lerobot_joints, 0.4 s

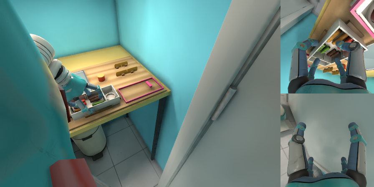R joints -28 7 9 64 110 -28 -46, 188 -365 689, 73 16 -66, 38 -91 20, 126, tips 0 -73 123, 72 0 123, 0 72 123, -72 0 123. L joints -41 62 -15 132 19 -52 25, 177 420 909, 35 4 -93, -89 31 -33, 63, tips 0 37 122, 39 0 123, 0 -40 123, -39 0 123. Torso joints 637. Base. Head 52 43. Camera 126 65 1237, 45 57 -68, 78 -62 0
{"right_j1.pos": -28.0, "right_j2.pos": 6.6, "right_j3.pos": 8.7, "right_j4.pos": 64.0, "right_j5.pos": 110.4, "right_j6.pos": -28.4, "right_j7.pos": -46.1, "right_grip.pos": 100, "right_thumb_x.pos": 0.0, "right_thumb_y.pos": -72.6, "right_thumb_z.pos": 123.2, "right_index_x.pos": 72.4, "right_index_y.pos": 0.0, "right_index_z.pos": 123.3, "right_middle_x.pos": 0.0, "right_middle_y.pos": 72.4, "right_middle_z.pos": 123.3, "right_ring_x.pos": -72.4, "right_ring_y.pos": 0.0, "right_ring_z.pos": 123.3, "left_j1.pos": -40.8, "left_j2.pos": 62.0, "left_j3.pos": -15.1, "left_j4.pos": 131.8, "left_j5.pos": 18.5, "left_j6.pos": -52.2, "left_j7.pos": 24.6, "left_grip.pos": 50, "left_thumb_x.pos": 0.0, "left_thumb_y.pos": 36.8, "left_thumb_z.pos": 122.4, "left_index_x.pos": 39.2, "left_index_y.pos": 0.0, "left_index_z.pos": 123.0, "left_middle_x.pos": 0.0, "left_middle_y.pos": -39.9, "left_middle_z.pos": 123.0, "left_ring_x.pos": -39.3, "left_ring_y.pos": 0.0, "left_ring_z.pos": 123.2, "t1.pos": 637.4, "forward.pos": 0.0, "left.pos": 0.0, "turn_left.pos": 0.0, "pan.pos": 51.5, "tilt.pos": 43.1}

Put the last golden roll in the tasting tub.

{"right_j1.pos": -28.1, "right_j2.pos": 6.6, "right_j3.pos": 8.6, "right_j4.pos": 64.2, "right_j5.pos": 110.3, "right_j6.pos": -28.3, "right_j7.pos": -46.0, "right_grip.pos": 100, "right_thumb_x.pos": 0.0, "right_thumb_y.pos": -72.5, "right_thumb_z.pos": 123.2, "right_index_x.pos": 72.3, "right_index_y.pos": 0.0, "right_index_z.pos": 123.3, "right_middle_x.pos": 0.0, "right_middle_y.pos": 72.3, "right_middle_z.pos": 123.3, "right_ring_x.pos": -72.3, "right_ring_y.pos": 0.0, "right_ring_z.pos": 123.3, "left_j1.pos": -39.5, "left_j2.pos": 61.1, "left_j3.pos": -15.9, "left_j4.pos": 131.6, "left_j5.pos": 18.1, "left_j6.pos": -53.0, "left_j7.pos": 24.5, "left_grip.pos": 55, "left_thumb_x.pos": 0.0, "left_thumb_y.pos": 42.9, "left_thumb_z.pos": 123.3, "left_index_x.pos": 39.4, "left_index_y.pos": 0.0, "left_index_z.pos": 122.8, "left_middle_x.pos": 0.0, "left_middle_y.pos": -40.0, "left_middle_z.pos": 122.9, "left_ring_x.pos": -39.3, "left_ring_y.pos": 0.0, "left_ring_z.pos": 123.1, "t1.pos": 637.3, "forward.pos": 0.2, "left.pos": 0.0, "turn_left.pos": 0.0, "pan.pos": 51.4, "tilt.pos": 43.0}
